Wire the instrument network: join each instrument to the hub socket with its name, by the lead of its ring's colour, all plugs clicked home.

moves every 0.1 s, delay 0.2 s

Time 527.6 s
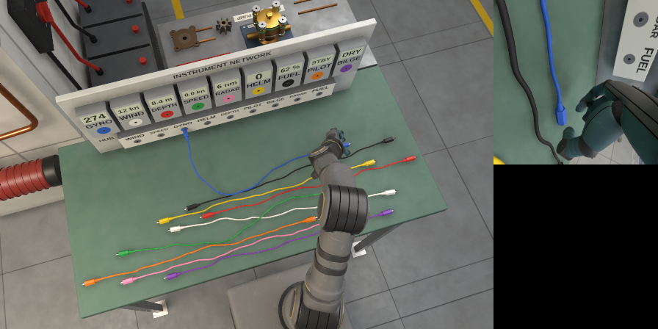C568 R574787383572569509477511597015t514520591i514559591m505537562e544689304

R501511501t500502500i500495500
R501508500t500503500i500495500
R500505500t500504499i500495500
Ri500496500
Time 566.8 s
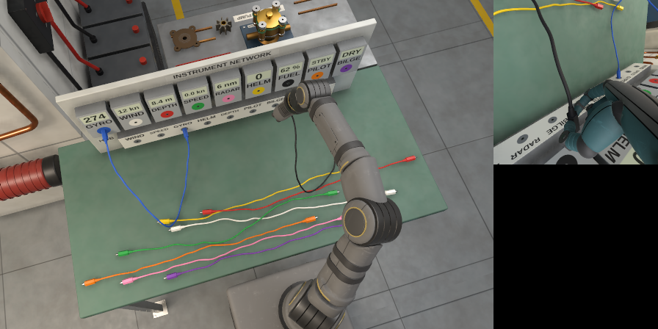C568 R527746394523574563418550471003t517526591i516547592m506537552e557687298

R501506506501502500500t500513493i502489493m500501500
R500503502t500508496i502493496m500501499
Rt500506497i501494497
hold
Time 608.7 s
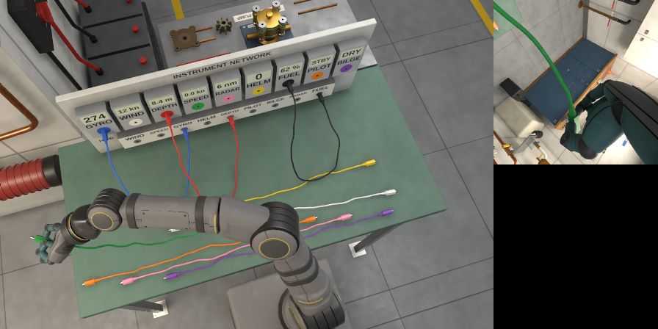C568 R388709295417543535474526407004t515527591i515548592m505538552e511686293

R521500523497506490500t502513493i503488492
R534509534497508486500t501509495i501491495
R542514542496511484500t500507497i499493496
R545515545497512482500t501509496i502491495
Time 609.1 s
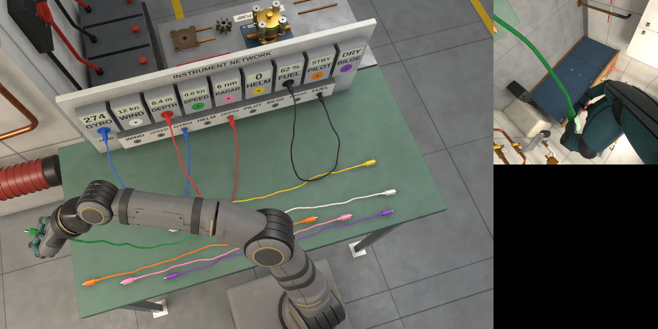C568 R391704298422549538471526408004t515527590i516548592m505538552e508685290

R545518546497514482500t501512494i502489493
R544519546499515482500t501514493i502488492
R542521546500516482500t502515492i501486491
R540523545501517483500t502516491i500485489
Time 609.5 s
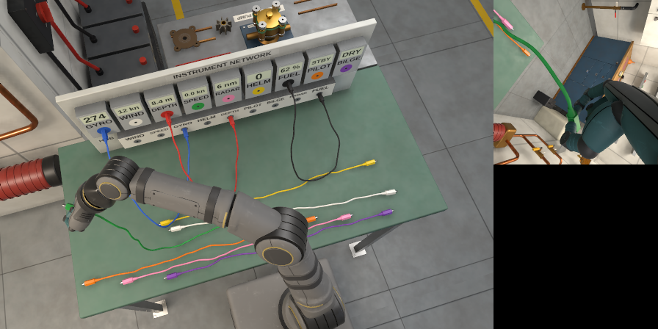C568 R406709313439565546464529411003t515527590i518548592m505538553e514683290

R538526544502518484500t503517490i502484488
R535529542503520486500
R531532540505521489500t503517490i503485489
R527535539506522491500
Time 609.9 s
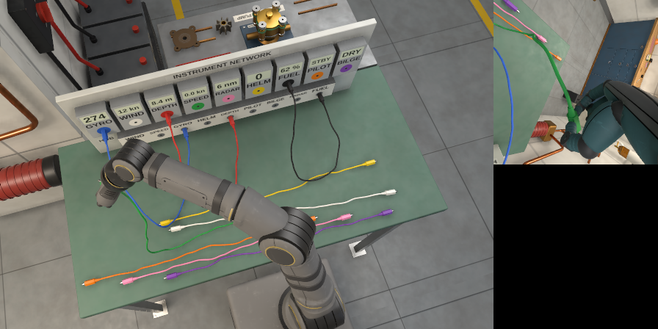C568 R420717329463574557453538420004t515527591i516548592m505538553e516681290

R523540537507522493500t501516491i503486490
R519544536507523495500t501515491i503486491
R514549535507523498500i503487491
R510554535507522500500t500514492
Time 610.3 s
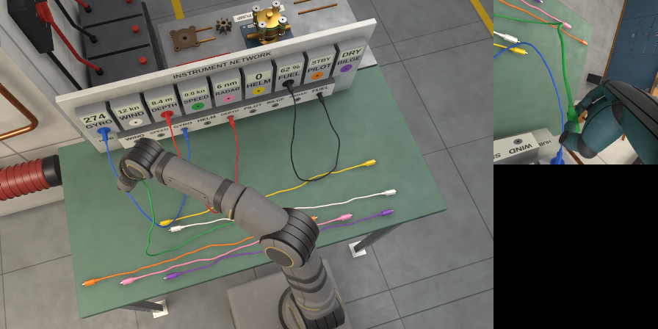C568 R429729342486572568439548437004t516527591i516548591m505538553e517681289

R506558534507520502500
R503562534506518503500
R501564534505516504500
R500565535504513504500
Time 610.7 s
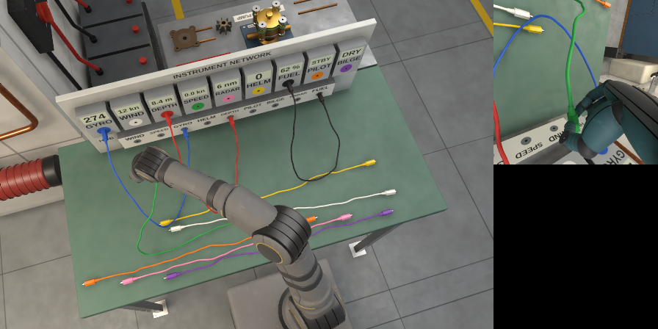C568 R433747354505567574426552458004t516527591i515548591m505538553e514683291

R500561534503510503500
R500553531503508503500
R500541525502505502500
R501528518501504502500
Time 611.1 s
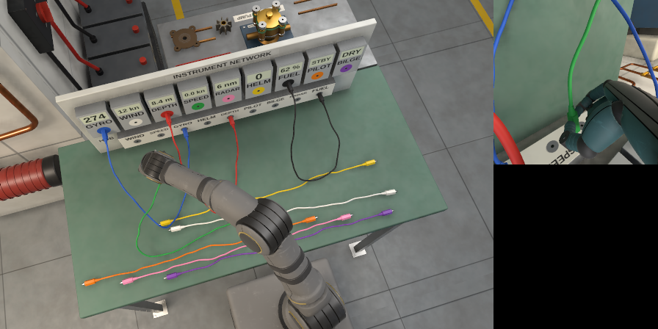C568 R434767366514564576419551472004t516527591i515548591m505538553e506691296

R501517511
Rt500511494i502490494
R500503502501500500500t499506497i501494497
hold
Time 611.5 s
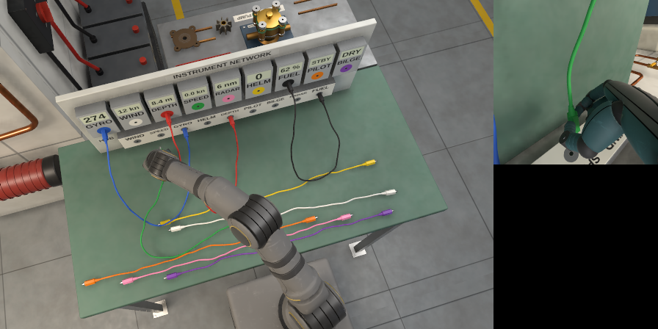C568 R434776372516563576417550476004t516527591i515548591m505538553e502697301

hold
Rt500507496
R501501501499500500500i501493496
R502500505497500499500
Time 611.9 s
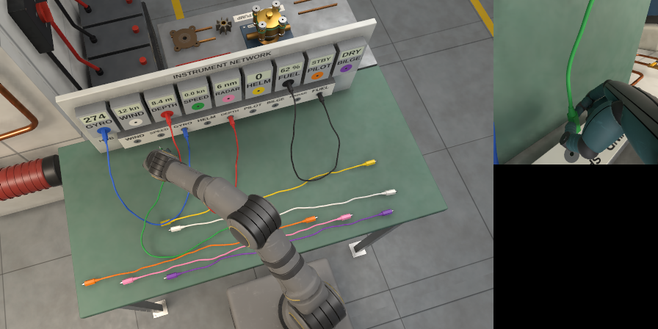C568 R434777372516563576417550477004t515526591i515548592m505538553e502698301

R504498511495500498500t500508496
R504496516492501498500i502492495
R503496518491501498500t501510496i502491495
R502497517492501498500
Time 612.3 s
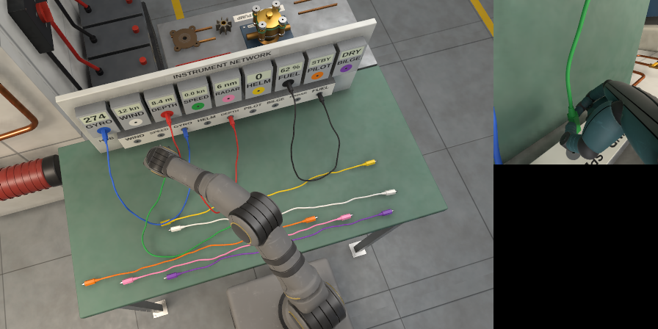C568 R435776374517565574417550475004t514526590i515548592m505538553e502699302

R501498514493500498500
R501499509
hold
hold
